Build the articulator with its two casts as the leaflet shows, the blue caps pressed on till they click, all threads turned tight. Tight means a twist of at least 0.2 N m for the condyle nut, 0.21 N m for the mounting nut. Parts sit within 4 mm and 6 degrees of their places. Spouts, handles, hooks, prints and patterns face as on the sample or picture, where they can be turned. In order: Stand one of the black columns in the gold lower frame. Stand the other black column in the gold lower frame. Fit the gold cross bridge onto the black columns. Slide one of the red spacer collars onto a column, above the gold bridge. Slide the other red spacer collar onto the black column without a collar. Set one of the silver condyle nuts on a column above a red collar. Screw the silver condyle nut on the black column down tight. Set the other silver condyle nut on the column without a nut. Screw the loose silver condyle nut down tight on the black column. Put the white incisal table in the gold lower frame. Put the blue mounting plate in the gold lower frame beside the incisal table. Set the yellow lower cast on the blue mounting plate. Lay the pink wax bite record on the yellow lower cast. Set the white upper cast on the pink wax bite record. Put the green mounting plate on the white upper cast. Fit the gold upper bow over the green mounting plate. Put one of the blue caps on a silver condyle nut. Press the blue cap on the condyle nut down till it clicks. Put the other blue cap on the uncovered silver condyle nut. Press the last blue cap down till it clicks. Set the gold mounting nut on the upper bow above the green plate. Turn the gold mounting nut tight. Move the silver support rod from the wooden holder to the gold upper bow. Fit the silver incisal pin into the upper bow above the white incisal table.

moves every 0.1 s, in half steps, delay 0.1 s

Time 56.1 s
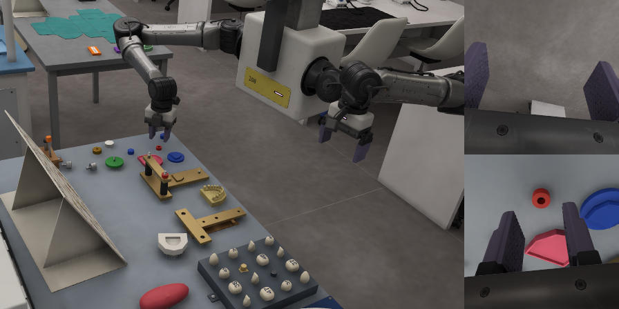C531 R466726634500600499598500479040e427663704 L586653520500600500432500573094e661621550

hold
R500522500
R500546500
R500552502
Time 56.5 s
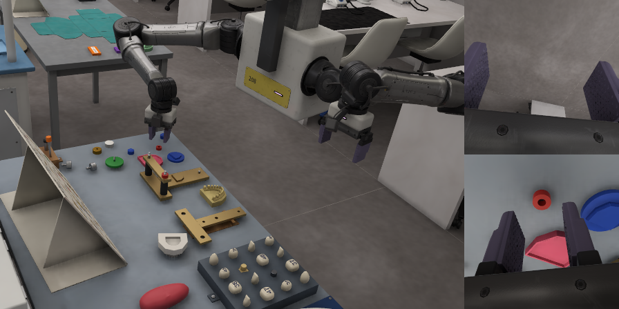C531 R466729634500600500598500479040e427665704 L586653520500600500432500574094e661621550

R500540500
R500522500
hold
hold
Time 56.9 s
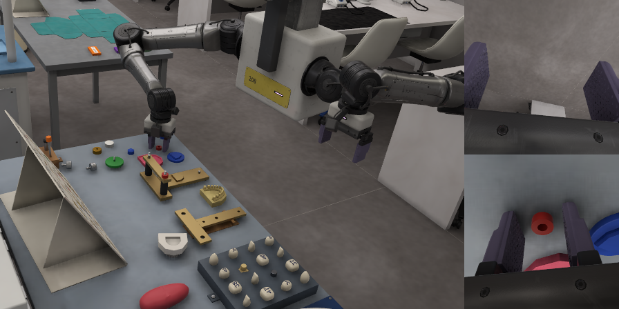C531 R466736634500600500598500479040e428668704 L586653520500600500432500574094e661621550

R500500500500500500460
hold
hold
hold
hold
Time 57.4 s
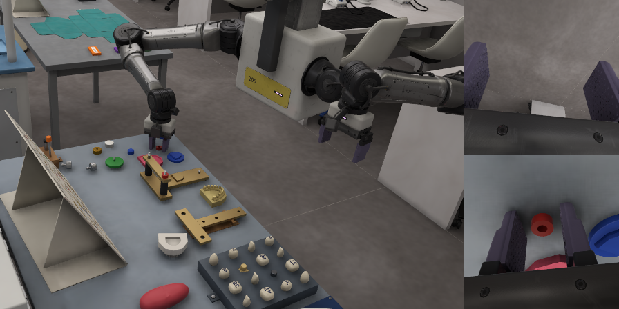C531 R466736634500600500598500479031e428668704 L586653520500600500432500574094e661621550

hold
hold
hold
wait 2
R500480494
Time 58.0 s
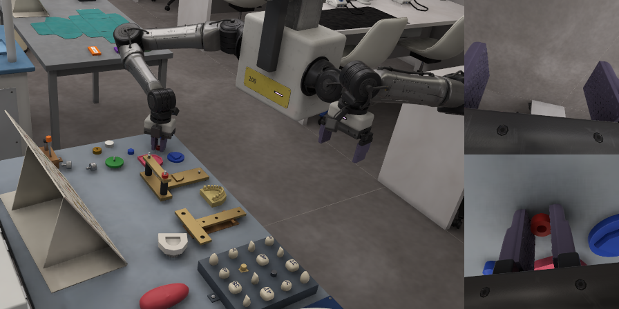C531 R466736634500600500598500479018e428668704 L586653520500600500432500574094e661621550

R500460486
R497446460
R494442434
R494438412e498466424
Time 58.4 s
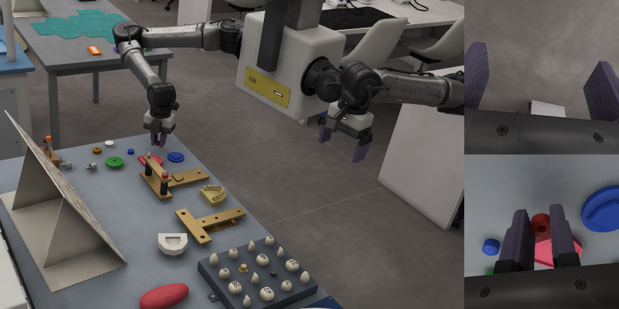C531 R466728629500600500598500479018e427666701 L586653521500600500432500574094e661621550

R494440404
R494444402
R494446400
R494450398
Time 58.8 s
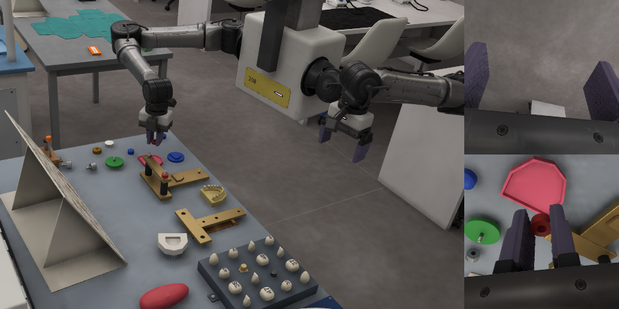C531 R464714607500600500598500479018e428658680 L586653520500600500432500574094e661621550

R494456402
R496472420
R497490444
R497500472
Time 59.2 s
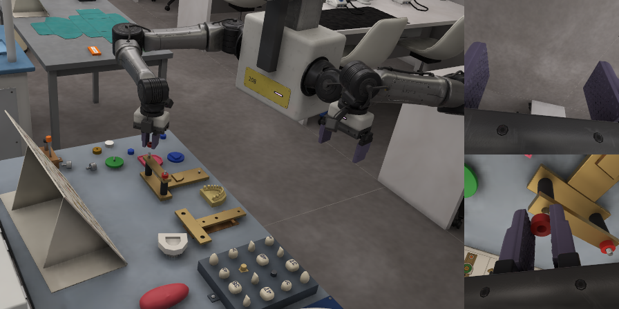C531 R463708591500600500598500479018e432656668 L586653520500600500432500574094e661621550

hold
hold
hold
R502510502
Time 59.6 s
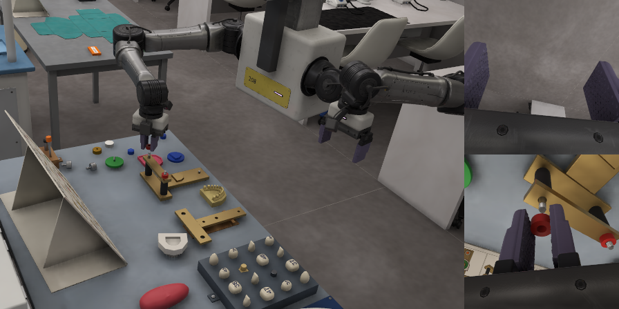C531 R463708589500600500598500479018e433656665 L586653520500600500432500574094e661621550

R502520502
R502526502
R500524500
R500520500
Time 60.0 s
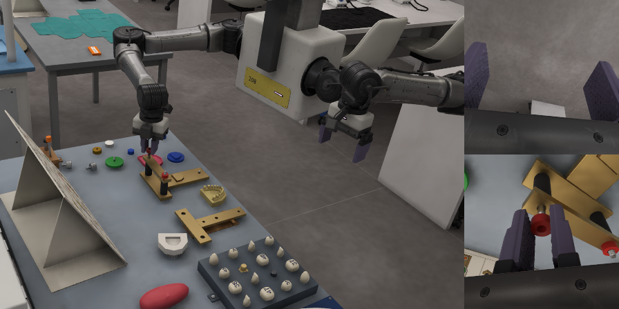C531 R463712589500600500598500479018e433657665 L586653520500600500432500574094e661621550

R500516500
R500510500
hold
hold
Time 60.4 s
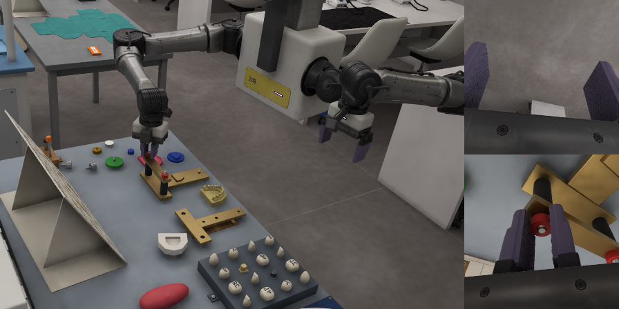C531 R463715589500600500598500479018e433659665 L586653520500600500432500574094e661621550

hold
R500508500
R500516500
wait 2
R500502500
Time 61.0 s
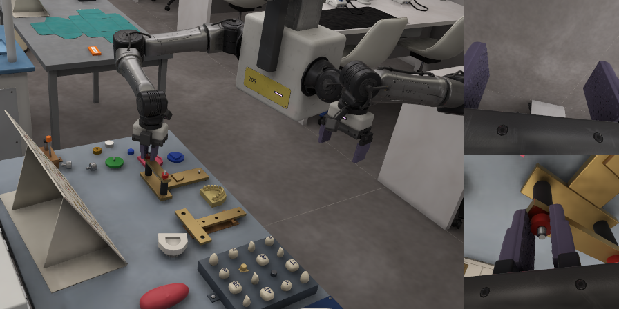C531 R463717589500600500598500479018e433660665 L586653520500600500432500574094e661621550

hold
R500502500500500500512
hold
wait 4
R500496500500500500516
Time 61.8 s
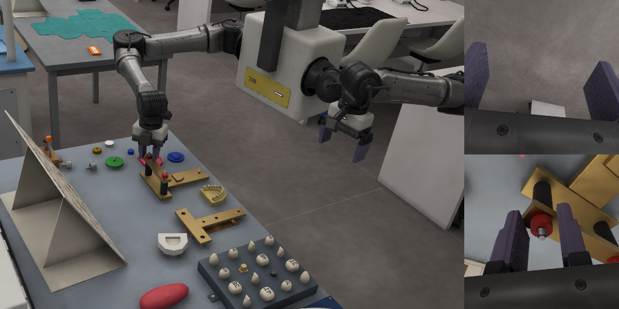C531 R463717589500600500598500479030e433661665 L586653520500600500432500574094e661621550

R496474500500506500500
R488454500502512500500
R458456501502520500500
R428476502504528498500e492480516
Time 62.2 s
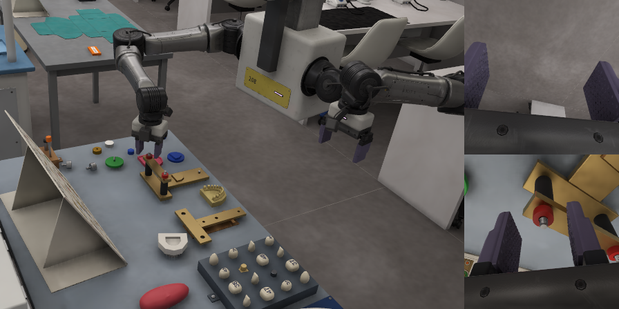C531 R463713589500600500597500475046e433658665 L586653520500600500432500574094e661621550

R406504504506534498500
R398524504506538498484
R396540505504538498500
R398546504504538498500
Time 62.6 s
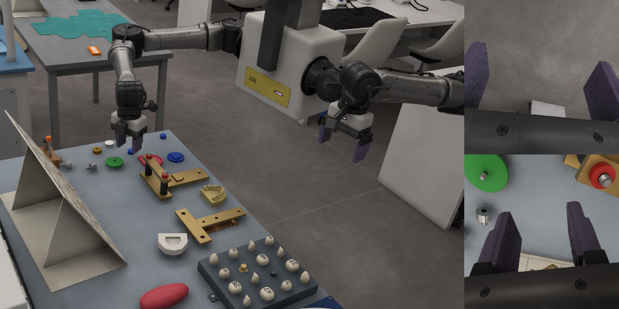C531 R445712590502600503589500454046e432657669 L586653520500600500432500574094e661620550

R402550504504538498510
R408552502504538498509
R424544502502530498500
R448532501502520500500
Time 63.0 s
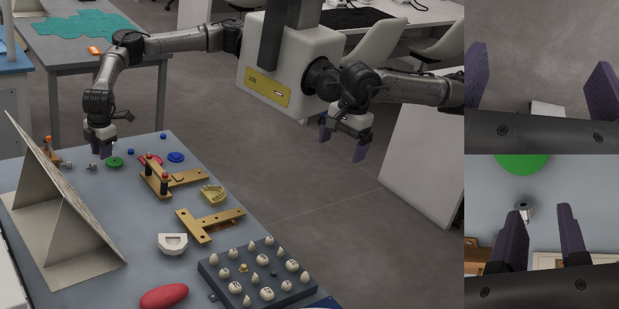C531 R423723591506600506571500429030e433663667 L586653520500600500432500574094e661620550

R474516499500510500500
R490508498500504500500
hold
hold
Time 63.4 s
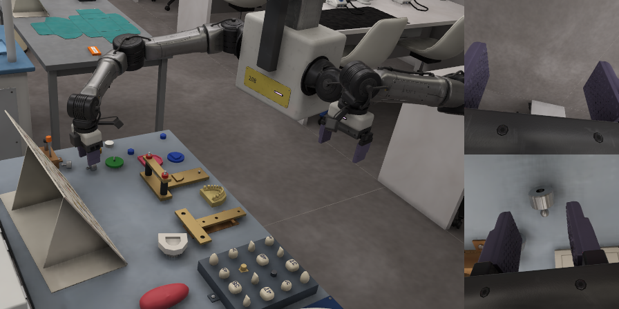C531 R418726591507600505566499425046e433665666 L586653520500600500432500574094e661620550

hold
hold
R508522506500502500500
R514544510
R514552510
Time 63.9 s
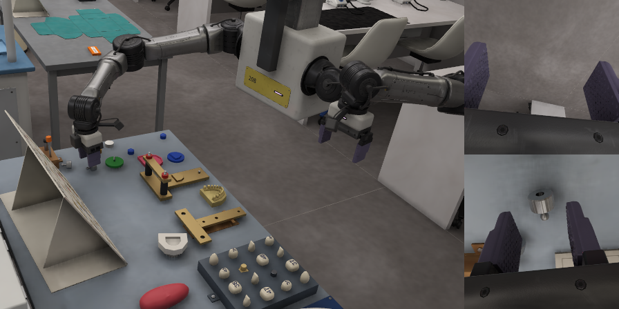C531 R419730592507600506565500424046e433667667 L586653520500600500432500574094e661620550

R506540504
R500522500
hold
R500500500
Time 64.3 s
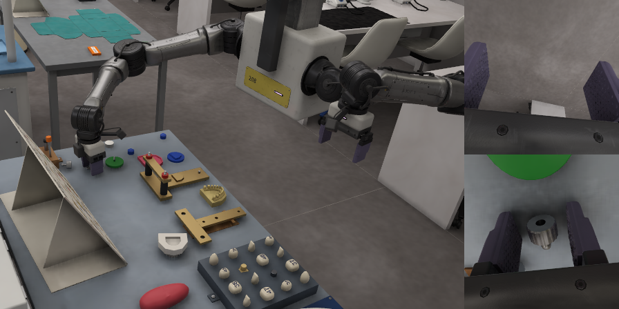C531 R420736592507600506565500424046e434670667 L586653520500600500432500574094e661620550

R502500500500500502460
R500500500500500502460
R500500500500500500460
R500500500500500500460
R500500500
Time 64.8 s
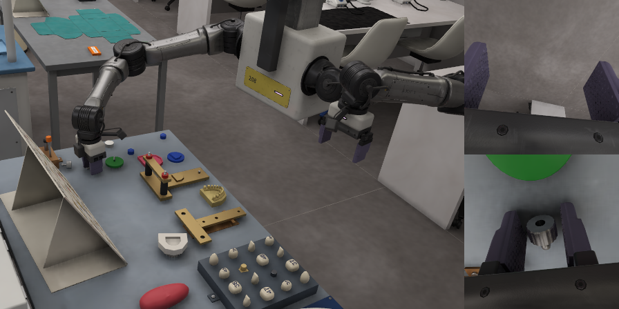C531 R420736592506600506565500424032e434669667 L586653520500600500432500574094e661620550

hold
hold
hold
R500486500498498500500
R502474500496496502500
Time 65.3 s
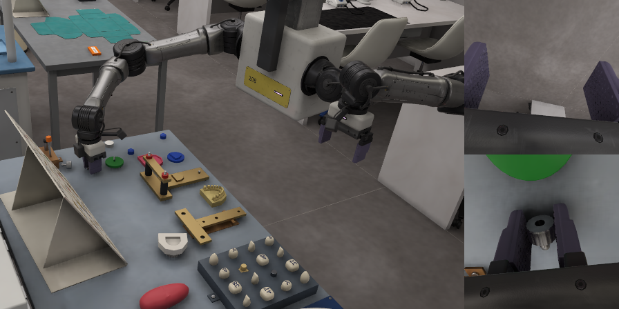C531 R420736592506600506565500424025e434669667 L586653520500600500432500574094e661620550

R504470498492486508500
R508474496488478512500
R514476496484472514500
R516478496480470516500
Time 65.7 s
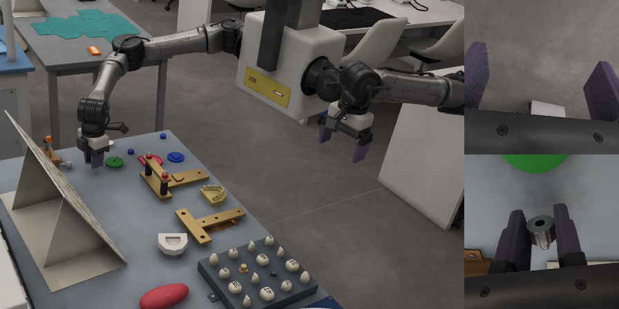C531 R421730592500600499573500432025e432666670 L586653520500600500432500574094e661620550

R516478496480468516500
R518478496480470514500
R520478496478470511500
R522480495478468511500
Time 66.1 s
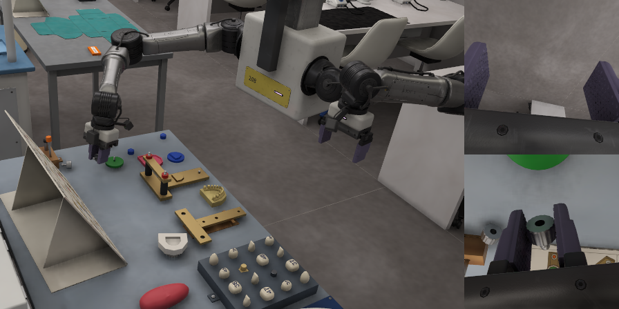C531 R425725590490598482588500452025e429664679 L586653520500600500432500574094e661620550

R520480496476468511500
R522480493476470509500
R524478493476470507500
R524478493476470507500e495498532
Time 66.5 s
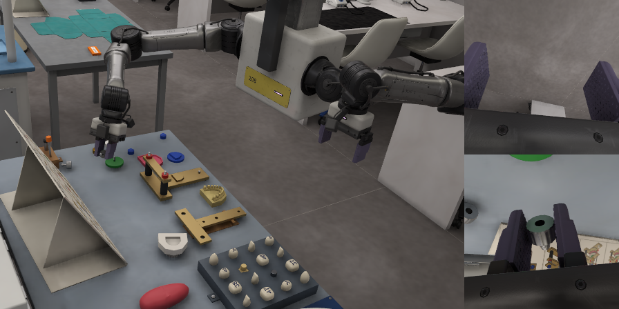C531 R429721590490593466595500470025e428664685 L586653520500600500432500574094e661620550

R524480495476468505500e495498534
R524480495474468503500e497504532
R526480495474470501500e497504536
R528480495474470501500
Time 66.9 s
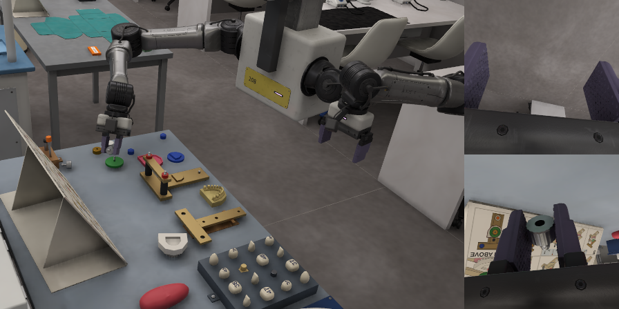C531 R434717588496585448600500493025e427664692 L586653520500600500432500574094e661621550

R528480495476468501500
R528480495476468499500
R528480495476470497500
R530480497474470495500
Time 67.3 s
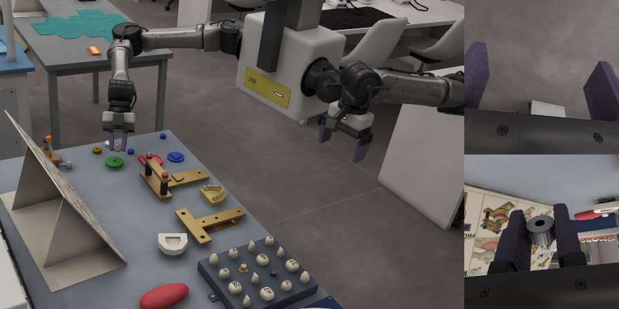C531 R440713587510575434599500515025e427665698 L586653520500600500432500574094e661621550

R530480497474470493500
R530482497476468493500
R530482497478468491500
R530482499478468491500
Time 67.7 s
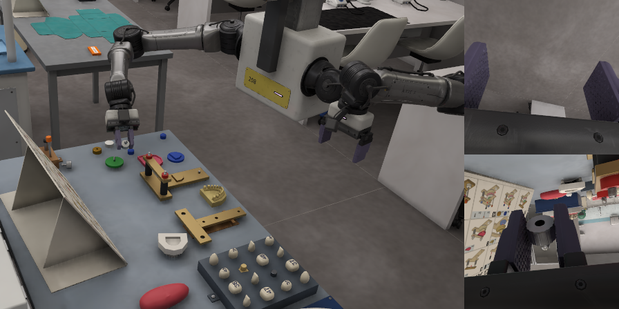C531 R447709587529562427593500536025e428669701 L586653520500600500432500574094e661621550

R532482499478468489500
R534484499478468489500
R534486499478470487500
R534486501478470485500
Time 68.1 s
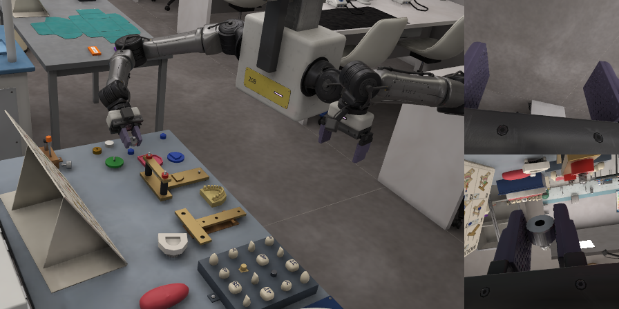C531 R454705587552545427581500558025e430680702 L586653520500600500432500574094e661621550

R534488501480468482500
R534492501482468482500
R534498501484468482500
R532504503484470482500
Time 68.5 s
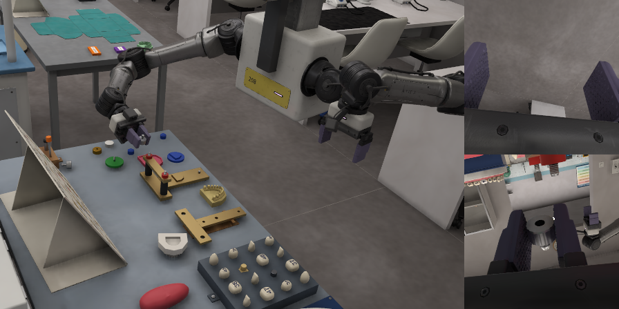C531 R460703587570530435568500573025e433688699 L586653520500600500432500574094e661621550

R526512503486470480500
R520518504488470480500
R512516502490476484500
R506512502492482488500
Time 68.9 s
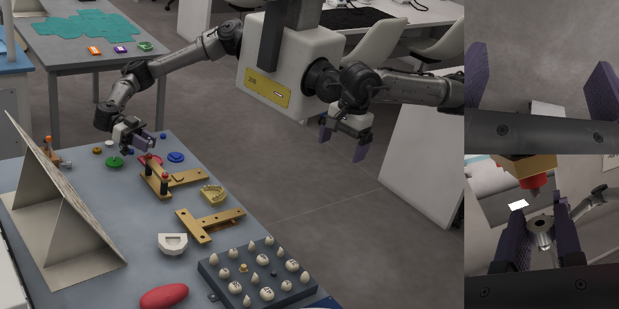C531 R465706588585513450551499586025e438697693 L586653520500600500432500574094e661621550

hold
R500502500500496498500
R500500500
R500500500500500500500
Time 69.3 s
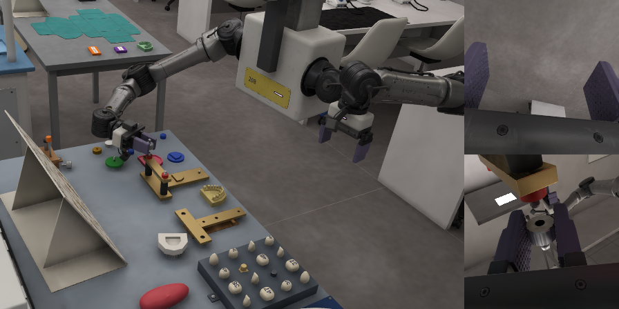C531 R465707588589508455546500589025e440699689 L586653520500600500432500574094e661621550

R500502500
R500506500
R500510500500500502500
R500514500
R500518500500500502500
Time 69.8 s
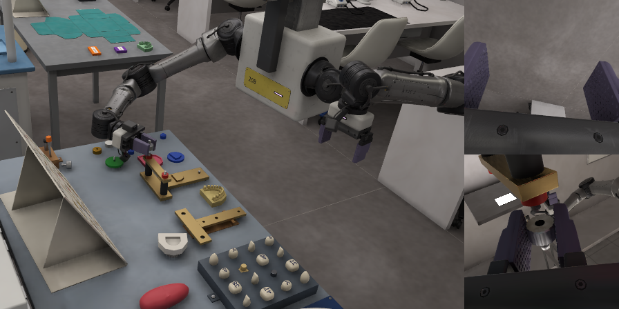C531 R465708588589509454546500589025e440700689 L586653520500600500432500574094e661621550

R500520500
R500520500
hold
hold
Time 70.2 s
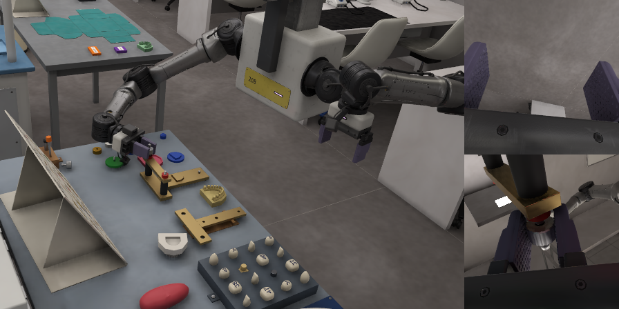C531 R466712588589509454546500589025e441701689 L586653520500600500432500574094e661621550

hold
R500502502500500502510
hold
hold
hold
